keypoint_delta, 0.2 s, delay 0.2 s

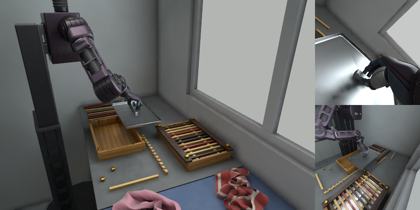R -132 481 1106, 0 100 0, 93 0 37, 9, tips 13 31 104, 21 53 106, 5 54 105, -8 34 50, -17 32 46. Base. Camera 614, 0 38 92, 100 1 0

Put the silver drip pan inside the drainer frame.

R424500432509500503491500496t501514494i499493498m500495498r500500500l500500500 B500500500
